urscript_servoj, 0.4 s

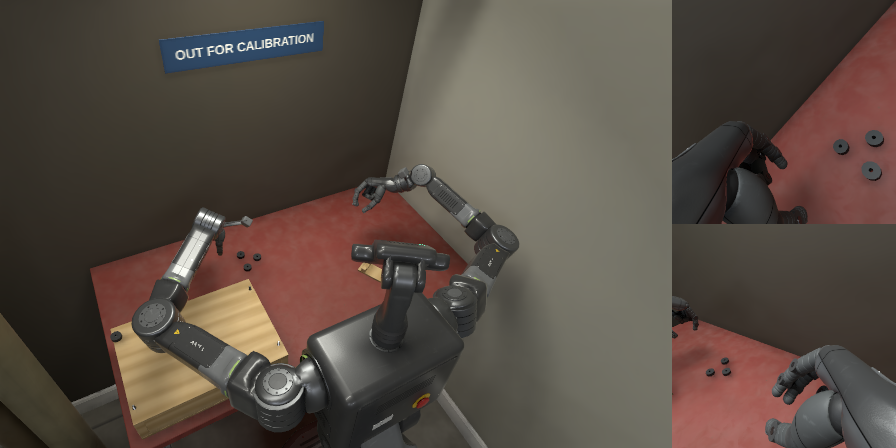R joints 70 67 -56 87 116 -59 7, 523 -295 1091, -10 64 -76, 96 25 9, 22, tips 15 28 125, 24 66 125, 6 66 126, -10 41 66, -21 39 60. L joints 83 33 -77 77 63 -64 30, 634 153 998, -1 0 -100, -97 26 1, 28, tips 16 -16 124, 15 -76 125, 7 -44 74, -10 -40 66, -21 -39 59. Torso joints 318. Base. Camera -318 369 2026, 59 -41 -69, -49 -87 9
servoj([1.2177, 1.1684, -0.9765, 1.5109, 2.0317, -1.0255, 0.1292]) # right
rq_move(196) # right
set_thumb([0.015, 0.028, 0.125]) # right
set_index([0.024, 0.066, 0.125]) # right
set_middle([0.006, 0.066, 0.126]) # right
set_ring([-0.010, 0.041, 0.066]) # right
set_little([-0.021, 0.039, 0.060]) # right
servoj([1.4512, 0.5715, -1.3414, 1.3352, 1.1055, -1.1243, 0.5307]) # left
rq_move(179) # left
set_thumb([0.016, -0.016, 0.124]) # left
set_index([0.015, -0.076, 0.125]) # left
set_middle([0.007, -0.044, 0.074]) # left
set_ring([-0.010, -0.040, 0.066]) # left
set_little([-0.021, -0.039, 0.059]) # left
set_torso([0.318])
set_base([0.000, 0.000, 0.0000])

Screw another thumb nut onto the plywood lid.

servoj([1.2165, 1.1687, -0.9768, 1.5121, 2.0319, -1.0242, 0.1294]) # right
set_thumb([0.015, 0.028, 0.124]) # right
set_index([0.024, 0.065, 0.125]) # right
set_middle([0.006, 0.066, 0.125]) # right
set_ring([-0.010, 0.040, 0.065]) # right
set_little([-0.021, 0.039, 0.059]) # right
servoj([1.4284, 0.4180, -1.3779, 1.2009, 0.9898, -1.1108, 0.6842]) # left
set_thumb([0.015, -0.016, 0.124]) # left
set_base([0.000, 0.000, -0.0001])
